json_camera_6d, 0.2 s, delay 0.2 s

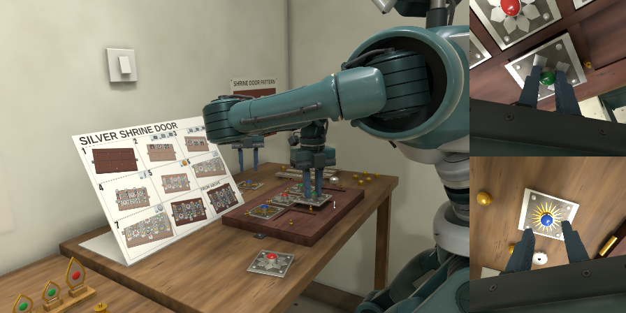R 49 39 1213, 5 98 21, 100 -4 -3, 37. L 212 97 938, 5 98 20, 97 -10 21, 20. Base. Camera 359, -5 -98 -21
{"right": {"position": [0.049, 0.039, 1.213], "rotation": [0.023, -0.213, 0.977, 0.999, -0.041, -0.032], "gripper": 0.037}, "left": {"position": [0.212, 0.097, 0.938], "rotation": [-0.227, -0.185, 0.956, 0.973, -0.096, 0.212], "gripper": 0.020}, "base": [0.000, 0.000, 0.000]}

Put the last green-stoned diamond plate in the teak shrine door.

{"right": {"position": [0.049, 0.039, 1.213], "rotation": [0.023, -0.213, 0.977, 0.999, -0.041, -0.032], "gripper": 0.037}, "left": {"position": [0.213, 0.114, 0.942], "rotation": [-0.227, -0.184, 0.956, 0.972, -0.098, 0.212], "gripper": 0.000}, "base": [0.000, 0.000, 0.000]}
